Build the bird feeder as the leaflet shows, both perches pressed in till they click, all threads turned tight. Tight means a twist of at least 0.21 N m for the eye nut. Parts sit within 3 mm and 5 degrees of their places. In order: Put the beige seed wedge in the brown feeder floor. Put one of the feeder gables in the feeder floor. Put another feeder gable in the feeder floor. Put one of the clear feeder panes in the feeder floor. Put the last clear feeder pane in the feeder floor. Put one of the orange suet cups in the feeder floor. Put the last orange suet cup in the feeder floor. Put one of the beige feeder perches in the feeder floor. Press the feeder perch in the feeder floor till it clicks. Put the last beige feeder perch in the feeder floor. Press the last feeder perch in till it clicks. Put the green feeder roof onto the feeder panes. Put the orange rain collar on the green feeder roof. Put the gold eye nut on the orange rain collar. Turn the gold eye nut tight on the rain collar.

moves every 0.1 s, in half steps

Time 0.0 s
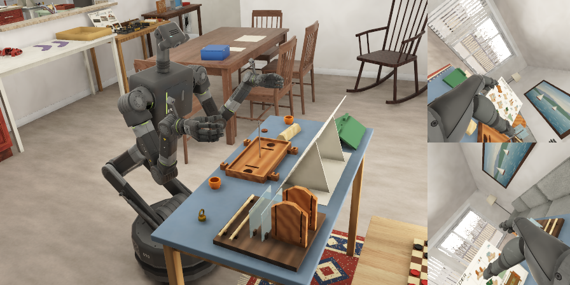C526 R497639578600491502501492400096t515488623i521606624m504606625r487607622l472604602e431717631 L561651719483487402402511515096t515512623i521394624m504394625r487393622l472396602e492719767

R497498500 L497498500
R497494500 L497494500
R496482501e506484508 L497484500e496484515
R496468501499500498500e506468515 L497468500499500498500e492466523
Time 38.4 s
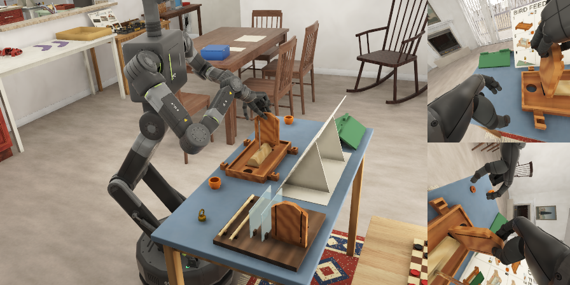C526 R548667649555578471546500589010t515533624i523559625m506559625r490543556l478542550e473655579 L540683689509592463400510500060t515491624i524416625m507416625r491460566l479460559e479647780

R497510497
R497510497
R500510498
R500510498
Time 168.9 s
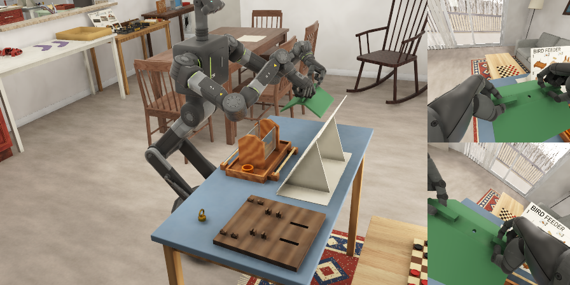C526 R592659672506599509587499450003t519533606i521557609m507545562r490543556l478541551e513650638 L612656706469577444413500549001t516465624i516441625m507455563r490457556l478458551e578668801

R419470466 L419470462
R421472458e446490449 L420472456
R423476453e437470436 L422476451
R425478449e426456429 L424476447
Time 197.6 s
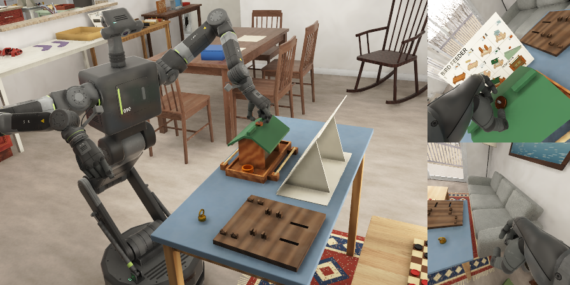C526 R412649513540591509539492408011t518529607i518565608m507544574r490540566l479539560e305612546 L538665629501600500422501563024t516480607i517426608m506457573r490460563l478461558e505575710

L449448446501498501500r500500502e491472467
L429464430r500500502e507488455
L417488424501498501500r500500502e524510444
L413510425500498500500e535526432
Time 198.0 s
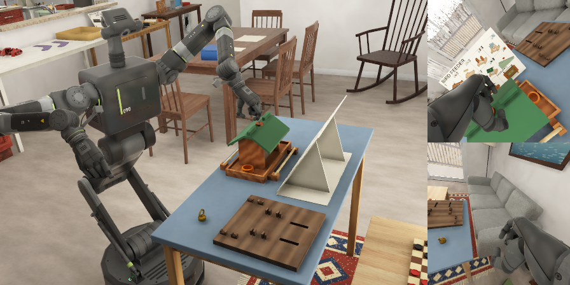C526 R412649512540591509539492408011t518529607i518565608m507544574r490540566l479539560e305612546 L525657616500600500422500562024t516480607i517426608m506456574r490460565l479461559e505571701

L414532432500496500500e543542423
L414550435e546556412
L423556441499498501500e535556403
L425562444e520540396
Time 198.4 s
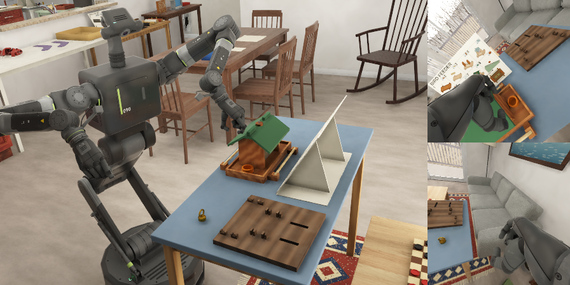C526 R412649512540591509539492408011t518529607i518565608m507544574r490540566l479539560e305612546 L508666603501600501420500560024t516480607i517426608m506456574r490460566l479461559e513581684

L438548451e507528408
L450532462e508536432
L471514478499498501500e511536468
L489504491e509524489
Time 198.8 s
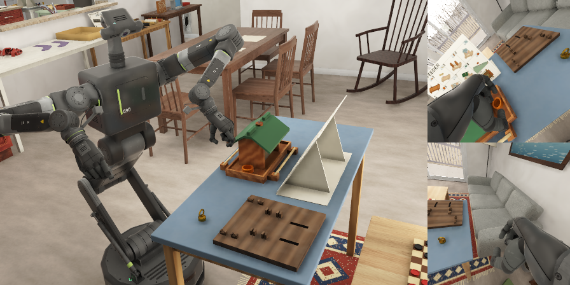C526 R412649512540591509539492408011t518529607i518565608m507544574r490540566l479539560e305612546 L498673595500600501420500560024t516480607i517426608m506456574r490460566l479461559e515587670

hold
hold
hold
L500496503
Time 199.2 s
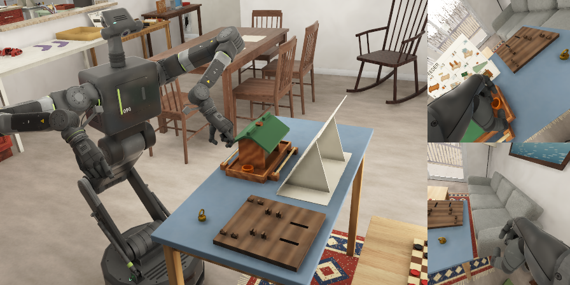C526 R412649512540591509539492408011t518529607i518565608m507544574r490540566l479539560e305612546 L497673595500600500420500560024t516480607i517426608m506456574r490460566l479461559e515588670

R500488503e499490501 L500488503499500499500e499492501
R500470503e499480501 L500472503e497476503
R500452503e499468501 L501456501e494460505
R500442503e500472497 L501444501e491452508
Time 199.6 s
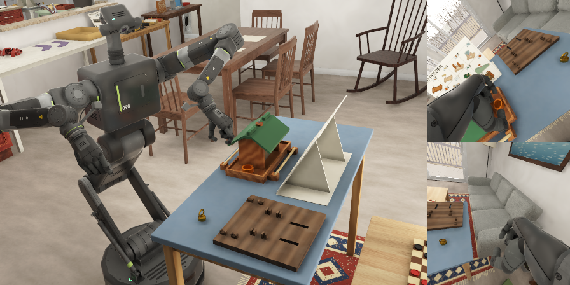C526 R412646512540591509539492408011t518529607i518565608m507544574r490540566l479539560e305608547 L497669595500600500420501560024t516480607i517426608m506456574r490460566l479461559e514584670

R500448503e500476497 L500450503e494458508
R501454501e501478499 L501454501e497462506
R503458503e501472499 L501458501e497462503
R504456502e501468499 L501456501e497458503
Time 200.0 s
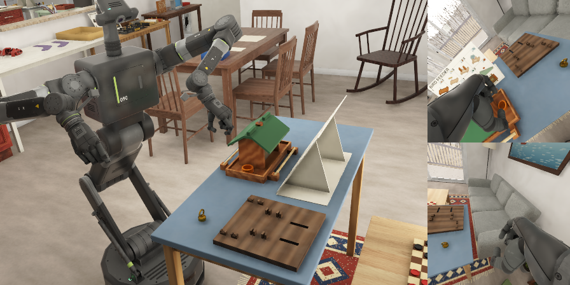C526 R412635513540591509539492408011t518529607i518565608m507544574r490540566l479539560e305603546 L497659595500600500420501560024t516480607i517426608m506456574r490460566l479461559e513576672

R503456500e501468499 L501456501e496458501
R501456501e501466499 L501458501e499458501
R501466501e500462500 L501468501e500464497
R503482503e500474500
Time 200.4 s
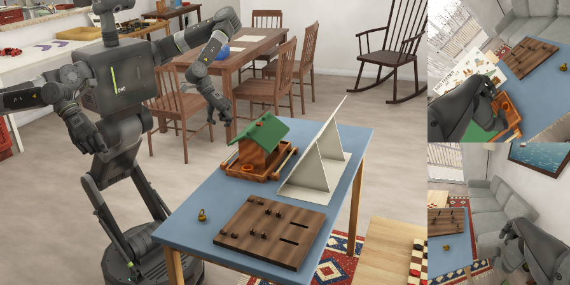C526 R412627512540591509539492408011t518529607i518565608m507544574r490540566l479539560e306596546 L497651595500600500420500560024t516480607i517426608m506456574r490460566l479461559e513568672

Re500490500
hold
hold
hold
